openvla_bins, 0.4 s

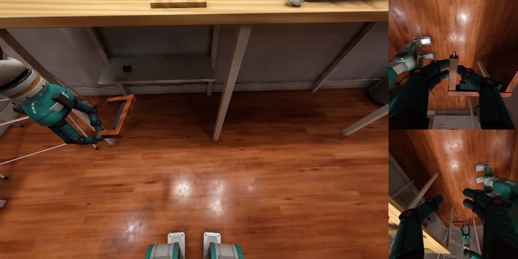R 376 -94 96, -17 41 89, -22 87 -44, 38, tips 0 -28 145, 12 27 147, -12 27 147. L -267 9 377, 21 53 82, 3 -84 54, 9, tips 0 14 145, 12 -13 146, -12 -13 146. Base. Head 0 57. Camera 1019, 0 -54 -84

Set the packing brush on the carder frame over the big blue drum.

128 116 139 106 155 121 77 128 128 128 128 128 128 128 128 128 128 128 128 128 128 128 0 128 128 128 128 128 128 128 128 128 128 128 128 128 128
